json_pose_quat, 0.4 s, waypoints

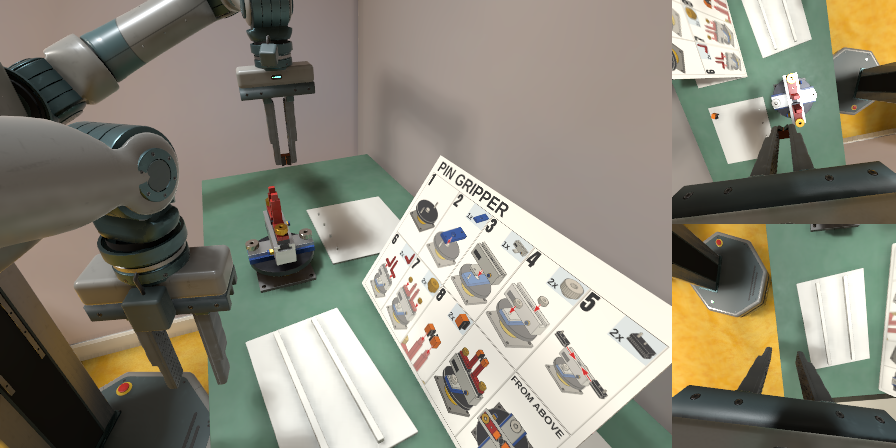R 486 -218 148, 0 0 -100, 99 10 0, 44. L 542 188 249, 1 0 -100, -96 -27 -1, 18. Base. Camera 666 -472 519, -4 84 -55, 100 2 -3
{"right": {"position": [0.486, -0.218, 0.148], "rotation": [0.000, -0.670, -0.742, 0.000], "gripper": 0.044}, "left": {"position": [0.542, 0.188, 0.249], "rotation": [0.004, -0.797, 0.604, -0.001], "gripper": 0.018}, "base": [0.000, 0.000, 0.000]}

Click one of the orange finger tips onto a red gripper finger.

{"right": {"position": [0.486, -0.218, 0.149]}, "left": {"position": [0.515, 0.153, 0.227], "rotation": [-0.001, -0.819, 0.573, -0.001], "gripper": 0.000}}
